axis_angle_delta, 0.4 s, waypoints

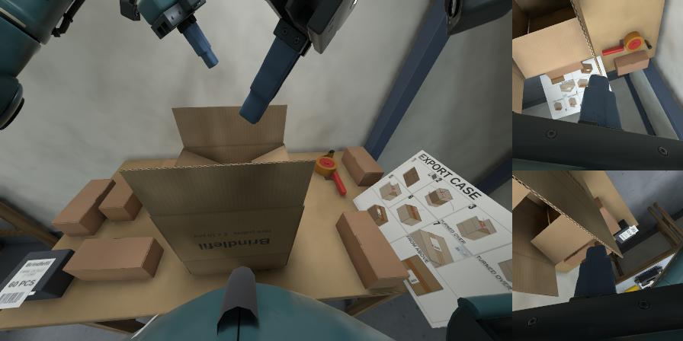R 291 -16 531, 3 50 -87, -90 39 19, 0. L 546 60 539, 9 -49 -87, 85 -41 32, 0. Base. Head -4 41. Camera 113 -6 600, 75 -5 -66, -7 -100 0

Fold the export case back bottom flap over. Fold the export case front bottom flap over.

right position: -1.8 3.1 -5.0; rotation: 0.11 -0.45 0.88 22.3; gripper: 0.1
left position: 3.8 -2.3 -5.0; rotation: -0.17 0.60 0.78 28.0
base: -0.1 0.0 0.0
head: 0.2 -0.2
